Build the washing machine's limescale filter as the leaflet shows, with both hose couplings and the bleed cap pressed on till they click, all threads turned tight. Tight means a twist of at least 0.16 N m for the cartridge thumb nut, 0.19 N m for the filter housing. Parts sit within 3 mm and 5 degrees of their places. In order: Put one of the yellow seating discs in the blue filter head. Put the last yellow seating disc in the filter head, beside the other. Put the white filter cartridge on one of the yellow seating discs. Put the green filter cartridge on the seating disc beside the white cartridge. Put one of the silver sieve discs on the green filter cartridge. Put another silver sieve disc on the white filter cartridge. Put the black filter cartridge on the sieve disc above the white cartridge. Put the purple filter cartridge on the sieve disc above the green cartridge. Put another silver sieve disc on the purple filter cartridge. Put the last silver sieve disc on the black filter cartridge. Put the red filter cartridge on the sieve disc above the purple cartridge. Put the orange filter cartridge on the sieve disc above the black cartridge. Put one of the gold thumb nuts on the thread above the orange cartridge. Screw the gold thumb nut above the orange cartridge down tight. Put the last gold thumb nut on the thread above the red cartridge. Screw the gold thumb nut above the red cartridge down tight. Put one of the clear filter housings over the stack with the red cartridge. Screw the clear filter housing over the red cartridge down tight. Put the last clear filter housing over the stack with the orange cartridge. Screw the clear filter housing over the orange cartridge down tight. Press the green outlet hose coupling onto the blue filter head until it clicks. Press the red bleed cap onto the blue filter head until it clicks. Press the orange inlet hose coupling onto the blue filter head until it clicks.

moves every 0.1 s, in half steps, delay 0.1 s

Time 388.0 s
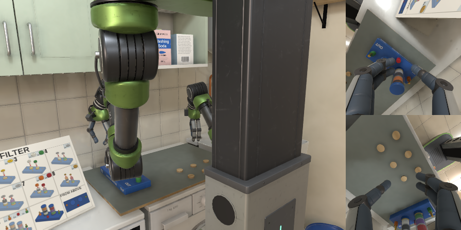C512 R527589545500600500514500401052t500465645i512534647m488534646e562589471 L426580508500600500406500534033t500525645i512475646m488475646e465578438

hold
hold
hold
hold
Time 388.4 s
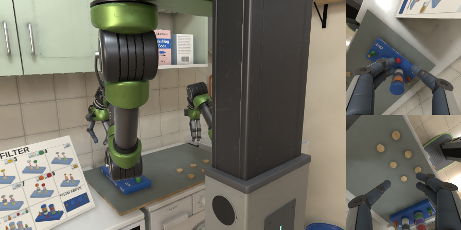C512 R527589545500600500514500401052t500465645i512534647m488534646e562589471 L426580508500600500406500534033t500525645i512475646m488475646e465578438

done
